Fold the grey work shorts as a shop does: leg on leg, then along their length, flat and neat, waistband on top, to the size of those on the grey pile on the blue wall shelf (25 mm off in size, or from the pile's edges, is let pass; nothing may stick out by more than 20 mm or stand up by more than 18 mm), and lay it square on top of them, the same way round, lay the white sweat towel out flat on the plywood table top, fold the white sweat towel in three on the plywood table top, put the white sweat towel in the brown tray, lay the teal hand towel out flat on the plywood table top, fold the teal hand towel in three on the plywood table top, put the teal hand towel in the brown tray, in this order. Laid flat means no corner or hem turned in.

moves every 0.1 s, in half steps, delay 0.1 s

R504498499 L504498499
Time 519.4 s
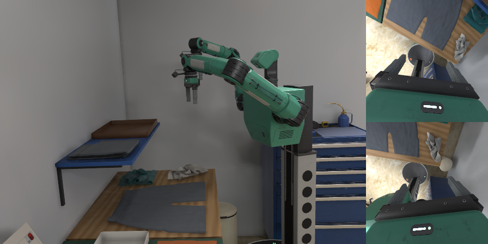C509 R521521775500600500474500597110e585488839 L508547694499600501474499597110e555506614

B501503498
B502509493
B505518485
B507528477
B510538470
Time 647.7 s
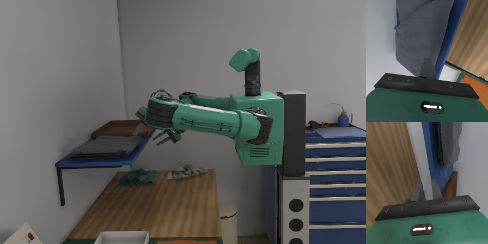C509 R456595676414550506450413503024e505553764 L435574634435576505576565495000e478536538

L423492519500500484500
L427498517500500486500
L428502515499500488500e487506543
L426504515499500490500
L426504515499500490500
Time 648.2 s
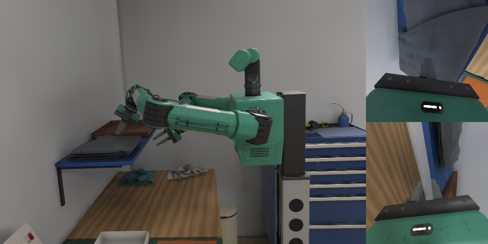C509 R456595677414550506450413503024e505553764 L415573639447585504585553494000e474537548

L428508515499500490500
L430512514499500490500
L440514511499500492500
L457510507501500494500
L480504502
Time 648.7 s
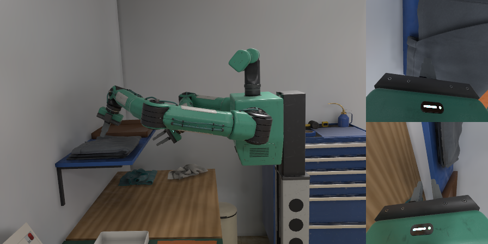C509 R456595677414550506450413503024e505553764 L397576643456590503590544493000e471540562

hold
L502498496500500502500
hold
hold
hold
L498516500
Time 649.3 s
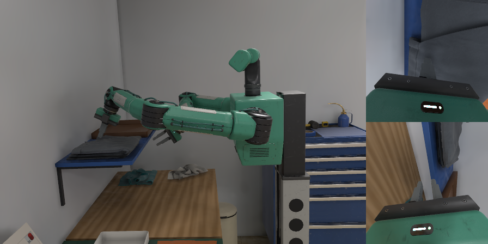C509 R457595677414550506450413503024e505553764 L395577643456590503590544493000e470541564

L494534499e497516506
L496548500e495522505
L500546498e496522501
L502530498
hold
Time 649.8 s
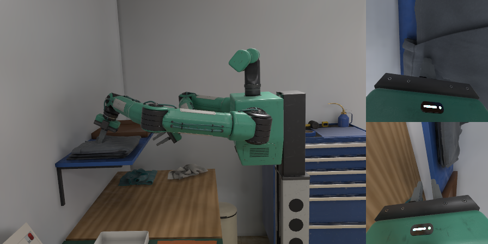C509 R456595677414550506450413503024e505553764 L394584644456590503590544493000e470545564

hold
L500504498
L502476498
L503448494
L500444480
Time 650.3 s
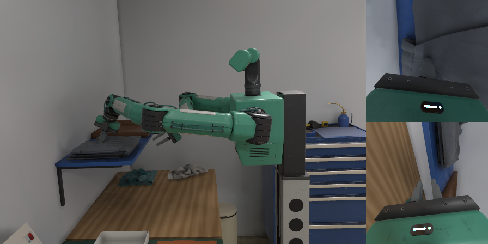C509 R456595677414550506450413503024e505553764 L394585643456590503590544493000e470544564

L501462462
L498498453
L495530459
L495550475
L499548492
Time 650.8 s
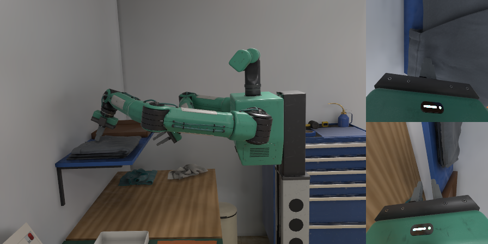C509 R457595677413550506450413503024e505553764 L393579636456590503590544493000e471543558

L504532500e498512502
hold
hold
L500500498
L500474498
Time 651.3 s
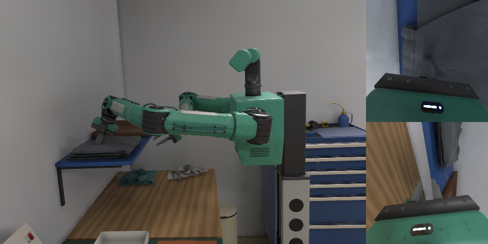C509 R457595677413550506450413503024e505553764 L392586635456590503589544493000e471546557

L500448496
L502444482
L500462464
L494498453
L487530456
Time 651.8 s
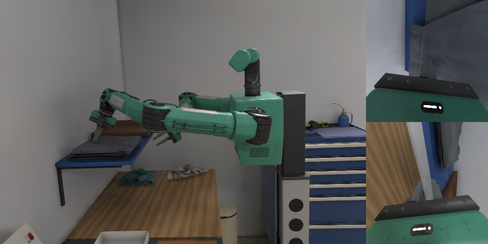C509 R457595677414550506450413503024e505553764 L392577631456590503590544493000e472542555

L491548475
L497548492
L504530500e498512502
L504512500
hold
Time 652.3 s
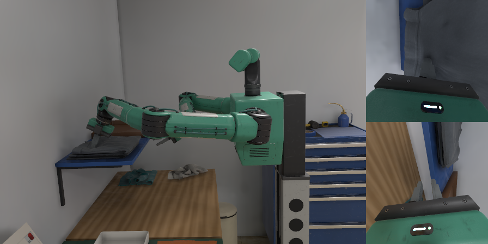C509 R457595677414550506450413503024e505553764 L390586625456590503590544493000e472547550

L500500498
L500474500
L502448496
L502444482
L501462462
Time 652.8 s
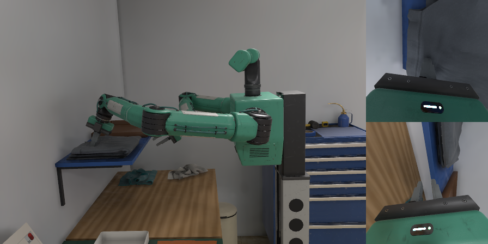C509 R456595677414550506450413503024e505553764 L390582625456590503590544493000e472544551

L494498449
L488528446
L492548465e503522478
L497548488
L504530500
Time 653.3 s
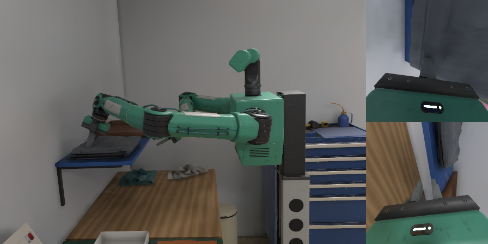C509 R456595676414550506450413503024e505553764 L388583615456590504590544494000e474546544

L504512500
hold
L500498498
L500472498
L504444499
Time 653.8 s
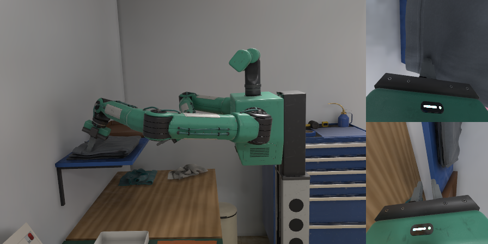C509 R457595676413550506450413503024e505553764 L388587615456590503590544493000e474547543

L522434499
L538442499
L532464498
hold
hold
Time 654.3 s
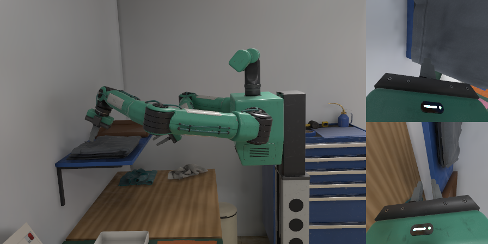C509 R457595676413550506450413503024e505553764 L393574614456590503589544493000e475541541

hold
hold
hold
L506496499
hold
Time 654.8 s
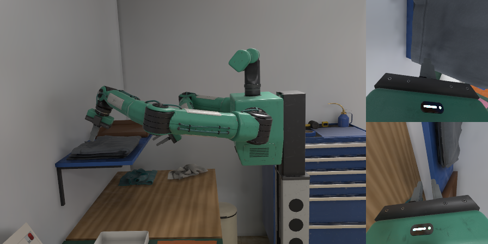C509 R456595677414550506450413503024e505553764 L393574615456590503590544493000e475541541

hold
hold
R510500503495504495521 L526494499502496500540
R517504506489508491500 L555490499504492500540e511492473
R527508511483512488500 L579486496506488499537e517488462
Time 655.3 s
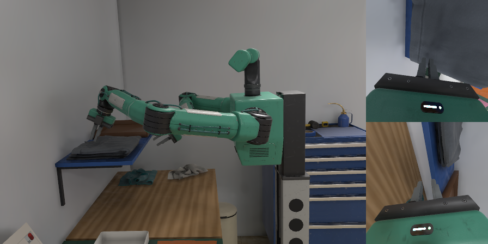C509 R457595677415552507448415506024e505553765 L396574615456590503590544495019e475541540

R531510514480514485500 L591488495508484499500e519492458
R530512516478516483500 L597492500508482499500
R526514517480516481500e519506523 L594494503508482497500
R526518517480516481500e520506519 L592496509508484497500
R526518517480516483500 L589498511508484497500
